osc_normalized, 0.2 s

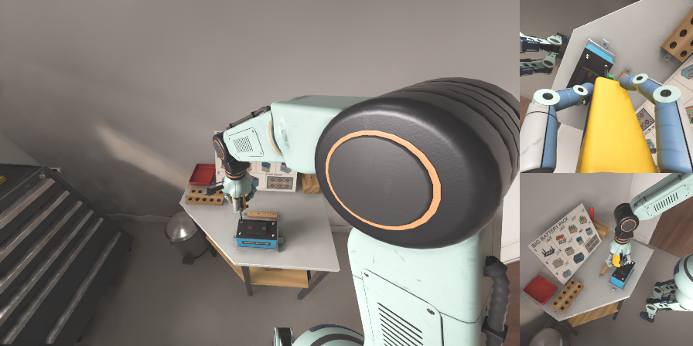R 390 305 229, 0 1 -100, 100 3 0, 41, tips 0 -26 145, 32 10 146, -19 18 145. Base. Camera 48 213 742, 69 5 -72, 7 -100 0

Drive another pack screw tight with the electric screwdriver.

[0.006, 0.000, 0.006, -0.002, 0.010, 0.120, 0.63, 0.000, 0.000, 0.000, 0.000, 0.000, 0.000, 0.000, 0.000, 0.000, 0.000, 0.000, 0.000]
